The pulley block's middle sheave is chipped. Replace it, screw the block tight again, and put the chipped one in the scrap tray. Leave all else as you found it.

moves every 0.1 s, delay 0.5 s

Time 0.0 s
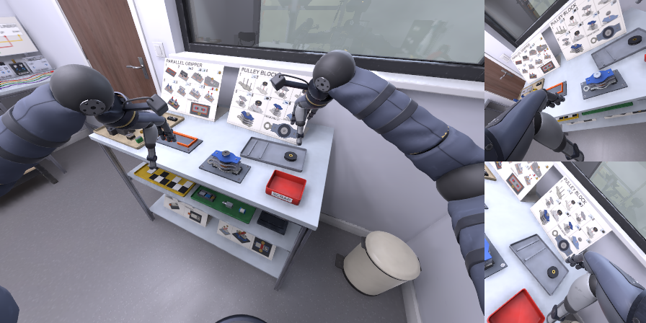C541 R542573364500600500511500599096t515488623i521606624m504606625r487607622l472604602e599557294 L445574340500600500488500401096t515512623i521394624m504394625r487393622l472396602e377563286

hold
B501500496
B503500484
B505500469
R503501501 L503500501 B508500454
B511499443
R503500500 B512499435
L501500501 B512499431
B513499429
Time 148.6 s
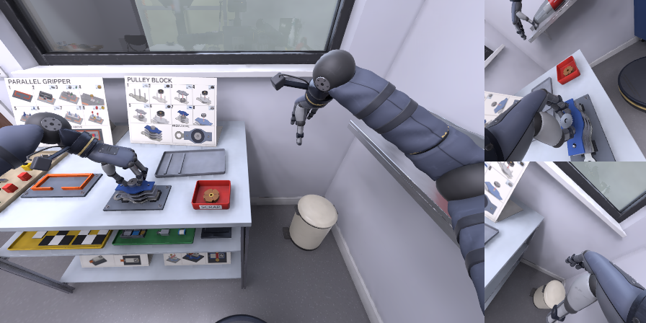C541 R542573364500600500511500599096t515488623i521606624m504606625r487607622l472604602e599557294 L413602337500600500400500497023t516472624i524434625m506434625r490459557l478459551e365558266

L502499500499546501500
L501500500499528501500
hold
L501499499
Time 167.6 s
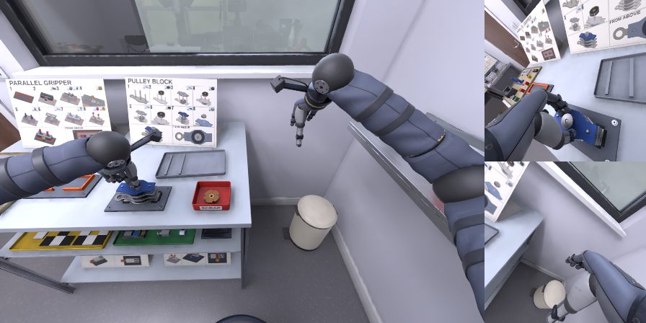C541 R542574364500600500511500599096t515488623i521606624m504606625r487607622l472604602e598559294 L413604338500600500576500435032t515477625i524430625m506430625r490459566l479461559e368558272

Li500505500m500499500
Lt500489497i499503499m500505498r500500499
Lt502478494i499507497m500510496r500500497l500500497
Lt502475493i499509497m500511496l501500497
L500500500500501500500r500500497
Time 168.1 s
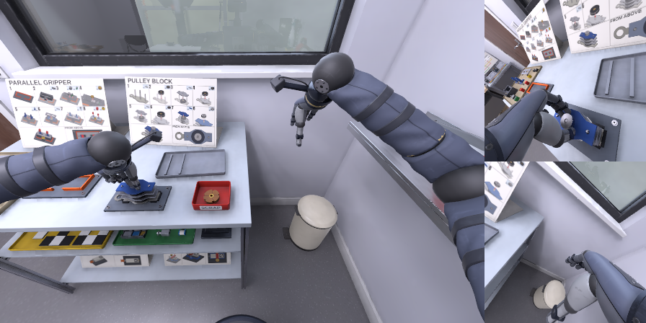C541 R542574364500600500511500599096t515488623i521606624m504606625r487607622l472604602e598558294 L413604338500600500576500436025t515474625i524434626m506433625r490459566l479461559e368557272

Lt502478493i498510497r500500497l501499498
Lt502477492i498511496m500511496l500500498
Lt502474491i498512496m500512496r500500497l500500498
Lt503472490i498513496m499513495r500500497l500500498
L500500500500503500500t503469488i498514495m499514494l500499498
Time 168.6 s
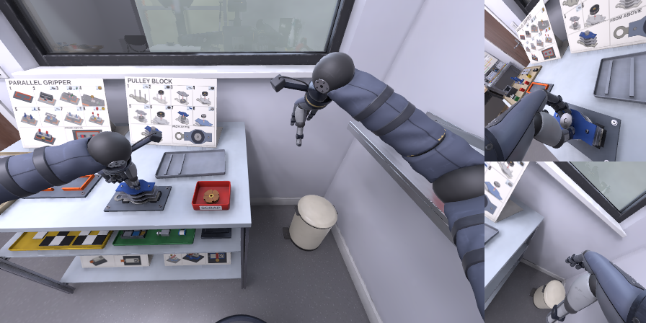C541 R542574364500600500511500599096t515488623i521606624m504606625r487607622l472604602e598558294 L413604338500600500576500435022t515471624i524435625m506434625r490460564l479461557e368557272

L500501500500510500500r500499497l500499498
L500501500500515500500t503470488l500499498
L500501500500518500500
L500502501500519500500t500471488i498515495r499499499l500499499
L501502501500518500500
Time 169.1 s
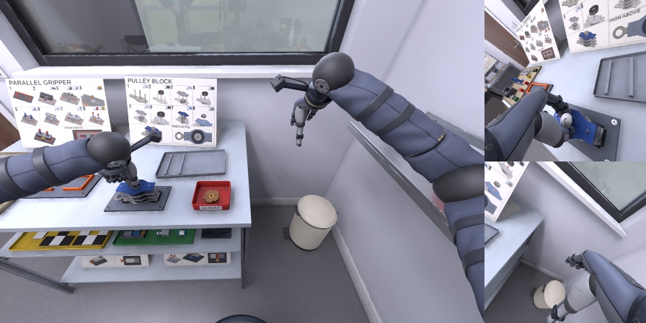C541 R542574364500600500511500599096t515488623i521606624m504606625r487607622l472604602e598558294 L413604338500600500576500435022t516471624i524435625m506434625r490460559l479460554e368557272

L501502501500518500500t496470488m501512495r500499499
L501502501500519500500
L500501500500519500500
L499501500500518500500t494471489m500514495r500499499
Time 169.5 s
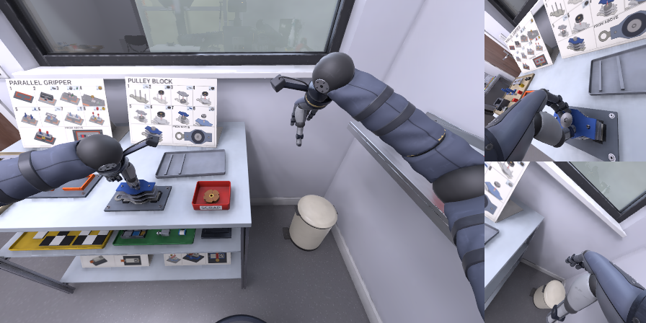C541 R542574364500600500511500599096t515488623i521606624m504606625r487607622l472604602e598558295 L413604338500600500559500419021t520471624i524434625m505436624r490459557l478459552e365557265

L499501500501518500500
L500501500501518499500
L500502501500519499500t491472488
L499502501500519500500
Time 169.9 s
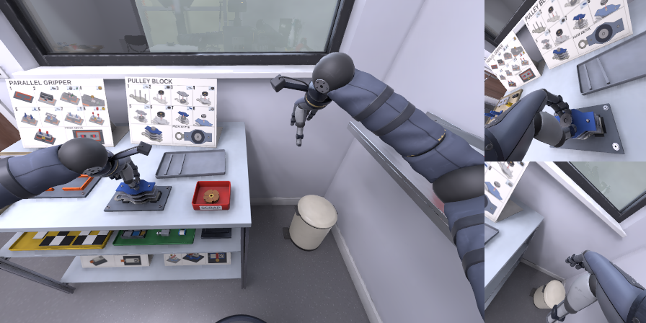C541 R542574364500600500511500599096t515488623i521606624m504606625r487607622l472604602e598558294 L413604338500600500535500406020t521470624i524436625m506435625r490458556l478458551e363556258

L499501501500516500500
L499501501500509500500t489472488i498512496
hold
Lt487472488m500514494
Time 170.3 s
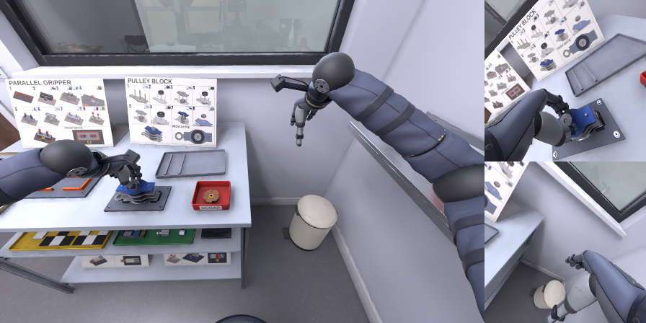C541 R542574364500600500511500599096t515488623i521606624m504606625r487607622l472604602e598558294 L414604338500600500510500400019t522470624i524436625m505435625r490457556l478458551e361556252

Li498508497m500515493
L499500500
hold
hold
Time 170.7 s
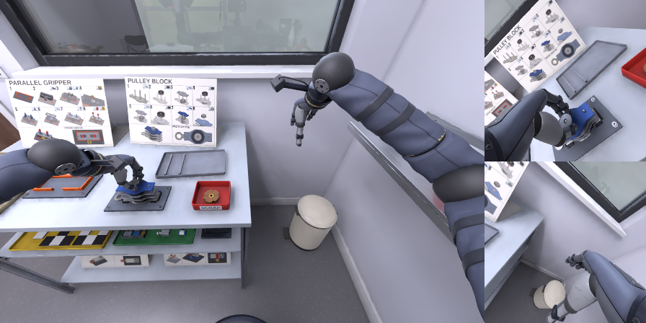C541 R542574364500600500511500599096t515488623i521606624m504606625r487607622l472604602e598558294 L414604338500600500491500400018t521469624i524438624m506434625r490457556l478458551e361556250

Lt491474489i499506499m500517493
L496501501500499500500t494481493i500504499m500513495
L495501501500494500500t498495499i500501500m500504499
L494502501499490500500t500501500i500499500m500499500
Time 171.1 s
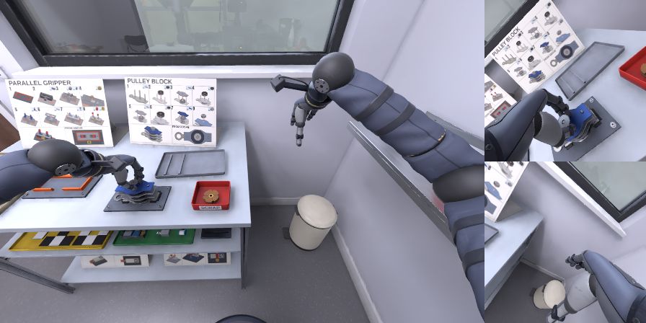C541 R542574364500600500511500599096t515488623i521606624m504606625r487607622l472604602e598558294 L415604338500600501491501400017t518468624i523440623m506433625r490457556l478458551e361556250

L495502501499492500500t500502500i499498500m500498500
L495502500499495501500t499502500i499497500m500497500
L496502500500498501500t499504500i500496500m500495500r500500501
L497502500500500500500t496515500i500484501m500486500r500501502l500500503
L498501499t494523499i500476500m499479499r500502506l500501504
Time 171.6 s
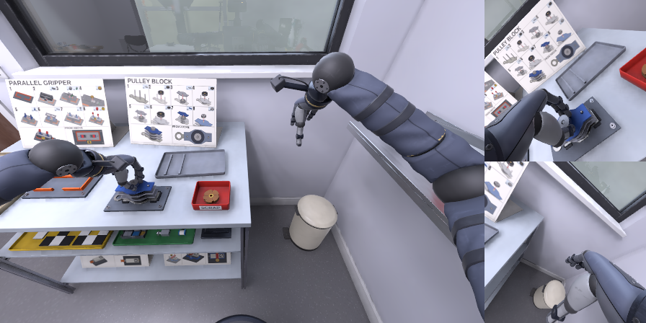C541 R542574364500600500511500599096t515488623i521606624m504606625r487607622l472604602e598558294 L414604338500600501496501400019t518470624i524440624m506432626r490457556l478458551e361556251

L499499499499499500500t494524499i500482501m499480499r500501504l501502506
L500494500t497513499i500493500m500492499r500503504
L501488500t500500501m501503500r500502504l500500502
L501480500t501495501m501507501l500500502
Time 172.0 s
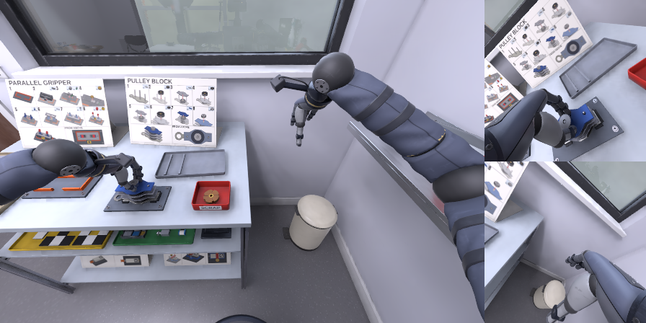C541 R542574364500600500511500599096t515488623i521606624m504606625r487607622l472604602e598558294 L414604338500600501502501400027t520473624i523435624m506429625r490457556l478458551e361556251

L498474500500501500500t501495501
L489467499500503500500r500499501l501501502
L478466497500507500500t500498500r500499501
L468471495500515500500t500499500r500499501
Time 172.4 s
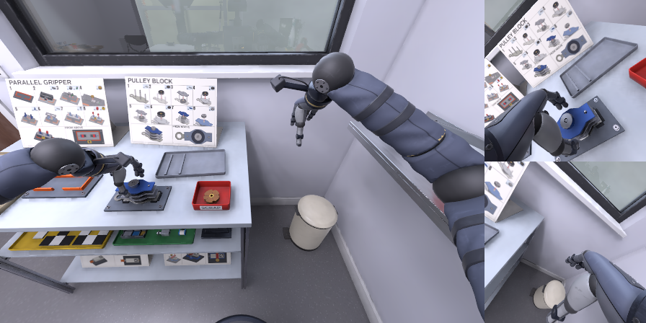C541 R542574364500600500511500599096t515488623i521606624m504606625r487607622l472604602e598558294 L413602338500600500502500400069t514496623i523415625m506409624r490460562l479460557e361556251

L460479495500521500500
L457482495500523500500
L458483495500523500500
L464486496500519500500
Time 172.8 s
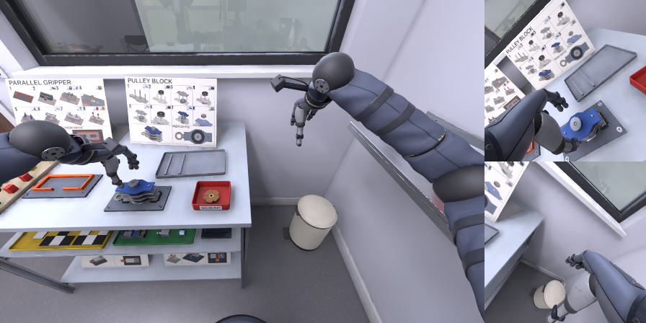C541 R542574364500600500511500599096t515488623i521606624m504606625r487607622l472604602e598558294 L410590337500600500499500400061t515491625i523415625m507416625r490460565l479461559e361555248

L473489497500512500500
L486494498500506500500
L496498499
hold
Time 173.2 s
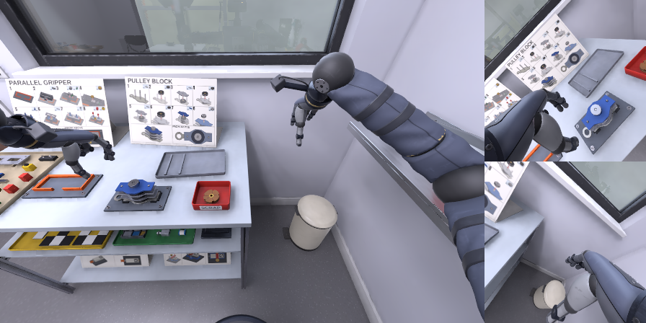C541 R542574364500600500511500599096t515488623i521606624m504606625r487607622l472604602e598558294 L393581335500600500469500405060t515491625i523416625m507416625r490460565l479461559e360555240

hold
hold
hold
hold
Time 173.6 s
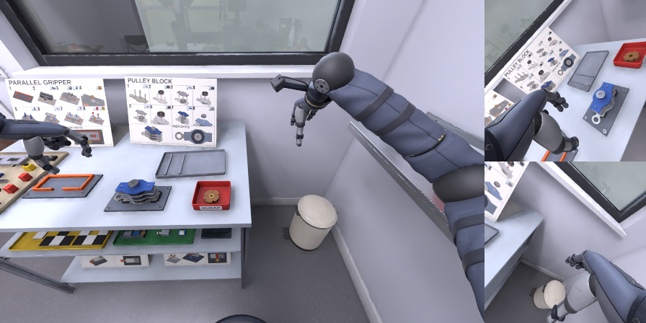C541 R542574364500600500511500599096t515488623i521606624m504606625r487607622l472604602e598558294 L384577334501600500454500411060t515491625i523416625m507416625r490460565l479461559e360555240

hold
hold
hold
hold
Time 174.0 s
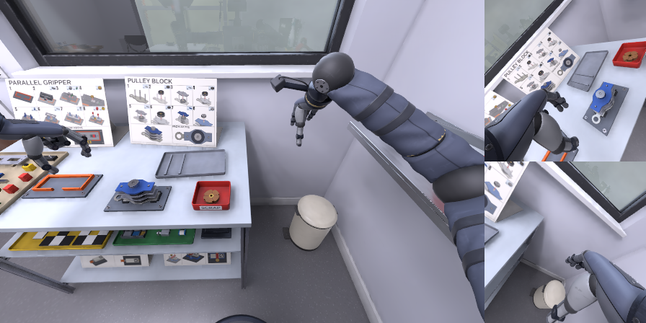C541 R542574364500600500511500599096t515488623i521606624m504606625r487607622l472604602e598558294 L384577334500600500454500411060t515491625i523416625m507416625r490460565l479461559e360555240

hold
hold
hold
hold
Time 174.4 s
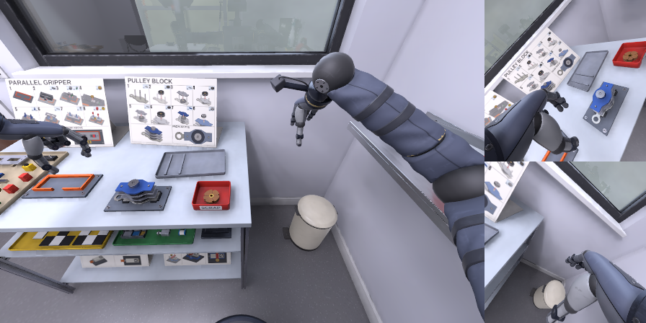C541 R542574364500600500511500599096t515488623i521606624m504606625r487607622l472604602e598558294 L384577334500600500454500411060t515491625i523416625m507416625r490460565l479461559e360555240

done
